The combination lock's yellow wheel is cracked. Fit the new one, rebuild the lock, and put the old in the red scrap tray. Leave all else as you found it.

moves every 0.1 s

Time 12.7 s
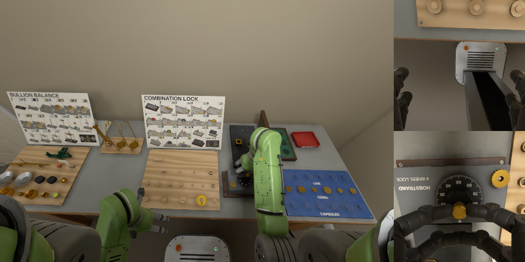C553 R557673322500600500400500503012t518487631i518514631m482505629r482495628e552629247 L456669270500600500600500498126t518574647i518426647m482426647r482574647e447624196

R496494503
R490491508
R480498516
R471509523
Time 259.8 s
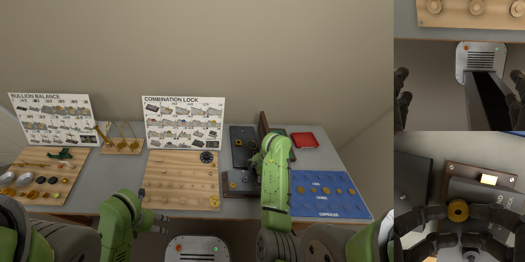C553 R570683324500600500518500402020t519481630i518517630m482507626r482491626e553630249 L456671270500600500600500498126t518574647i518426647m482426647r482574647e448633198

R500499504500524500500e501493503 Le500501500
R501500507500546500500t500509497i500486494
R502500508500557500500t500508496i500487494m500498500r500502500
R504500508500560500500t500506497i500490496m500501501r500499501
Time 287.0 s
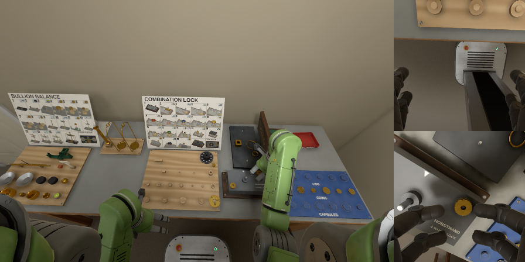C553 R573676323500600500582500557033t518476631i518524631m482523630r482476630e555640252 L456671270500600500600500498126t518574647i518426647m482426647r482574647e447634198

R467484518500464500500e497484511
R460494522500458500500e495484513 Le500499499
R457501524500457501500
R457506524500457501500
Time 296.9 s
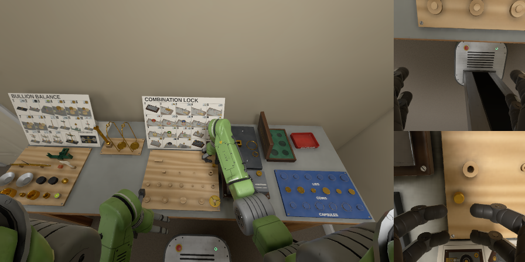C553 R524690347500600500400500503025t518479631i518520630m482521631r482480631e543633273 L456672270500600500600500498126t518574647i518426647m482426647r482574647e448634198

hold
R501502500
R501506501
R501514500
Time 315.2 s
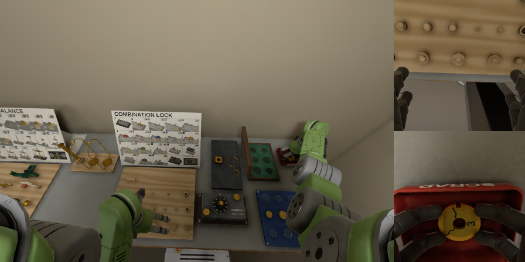C553 R630702356500600500400500497036t518473630i518525630m482526630r482475630e588617295 L456671270500600500600500498126t518574647i518426647m482426647r482574647e447634198

hold
hold
Rm500495498
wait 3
R498499499t500502499i500498499m500498499r500502499
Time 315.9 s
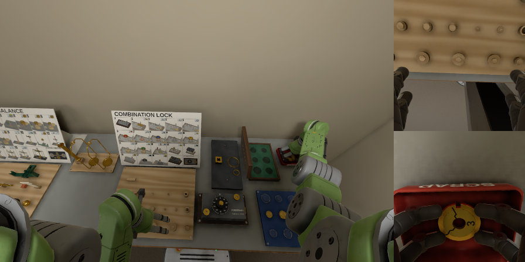C553 R630702356500600500400500497036t518473630i518525630m482526630r482474630e588617295 L456671270500600500600500498126t518574647i518426647m482426647r482574647e447634198

Rt500501500i500499500m500499500r500501500
R499500500t500499500i500501500m500501500r500499500
Rt500498500i500502500m500502500r500498500
Rt500497500i500503500m500503500r500498500
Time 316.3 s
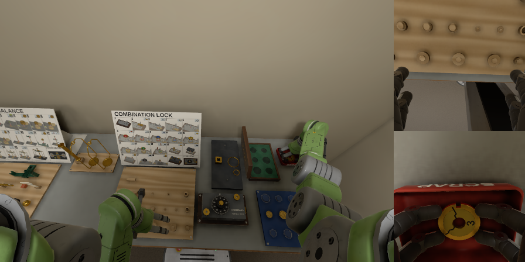C553 R629703356500600500400500497038t518472630i518526631m482527631r482473631e588617295 L456671270500600500600500498126t518574647i518426647m482426647r482574647e447634198

Rt500498500i500502500m500502500
R499497499i500502500r500499500
R499491499r500499500
R499484499
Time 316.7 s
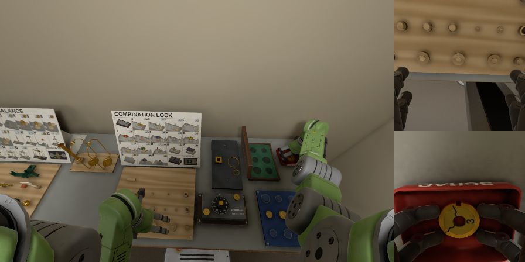C553 R629702356500600500400500497042t518470630i518528631m482528631r482472631e587617295 L456671270500600500600500498126t518574647i518426647m482426647r482574647e447634198

R499478499
R498473498t500498500i500502500m500503500r500497500
R495466494t500494505i500508506m500508506r500492506
R490461489t500491511i500513514m500513514r500487514
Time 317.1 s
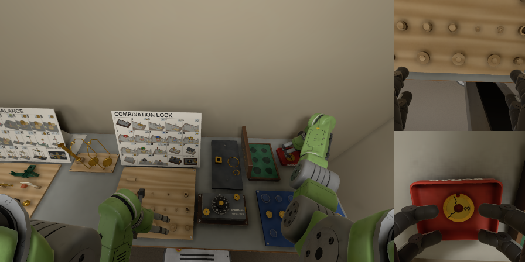C553 R629690355501600501400501497048t518468632i518532632m482532632r482468632e585618291 L456671270500600500600500498126t518574647i518426647m482426647r482574647e447634198

R485457484t500491513
R482454481i500506507m500506507r500494507
R480454480
R481457481m500500501r500500501
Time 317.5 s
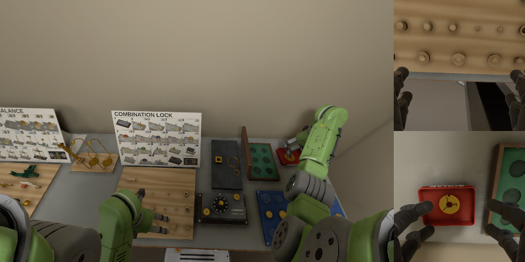C553 R623673349501600501400501497068t518459645i518543645m482543644r482457645e579619283 L456671270500600500600500498126t518574647i518426647m482426647r482574647e447634198

R485467485
R490477490t500498500
R495488494
hold
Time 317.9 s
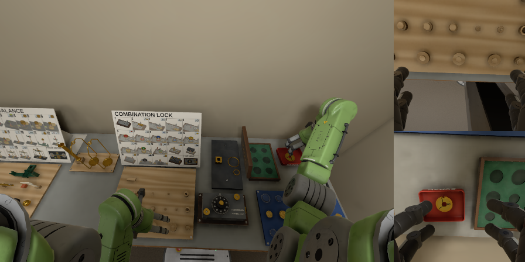C553 R618660344501600501400501497069t518458645i518543645m482543645r482457645e577617280 L456671270500600500600500498126t518574647i518426647m482426647r482574647e448634198

hold
hold
hold
hold
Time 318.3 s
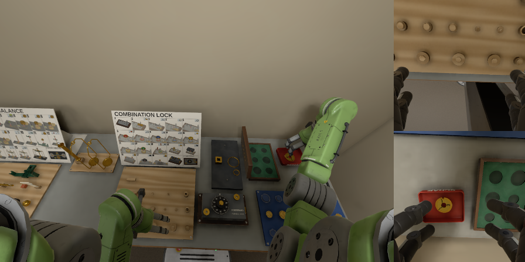C553 R617660344500600500400500497070t518457645i518543645m482543645r482457645e577616280 L456671270500600500600500498126t518574647i518426647m482426647r482574647e447634198

hold
hold
hold
hold
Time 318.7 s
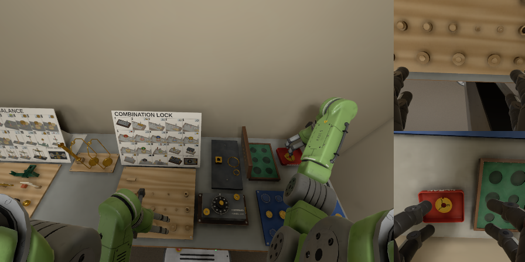C553 R617660344500600500400500497070t518457645i518543645m482543645r482457645e577616281 L456671270500600500600500498126t518574647i518426647m482426647r482574647e447634198

hold
hold
hold
hold
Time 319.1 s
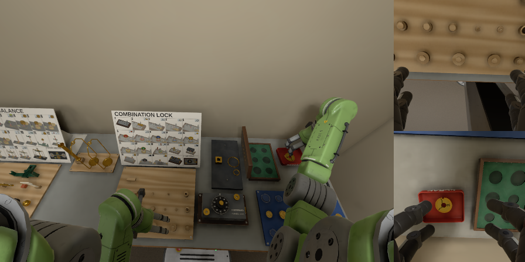C553 R617660344500600500400500497070t518457645i518543645m482543645r482457645e577616281 L456671270500600500600500498126t518574647i518426647m482426647r482574647e447634198

done
